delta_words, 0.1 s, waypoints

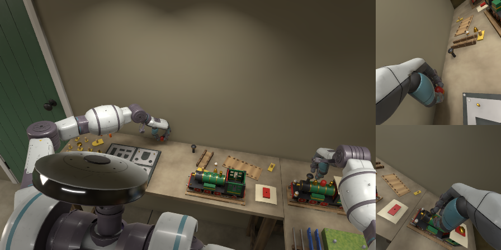R 558 859 712, 0 100 0, 20 0 98, 13, tips 22 41 153, 34 75 155, 9 74 154. L -148 1047 1132, 0 99 13, -94 5 -34, 14, tips 21 -40 153, 34 -74 155, 9 -74 154. Base. Camera 1115, 0 64 77, 100 -1 0

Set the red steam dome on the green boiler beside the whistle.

R near 1 ccw 1t499500500i500500500 L right 15 up 82 near 26 ccw 3 close 14t502484495i499509497m500507497 B500500500
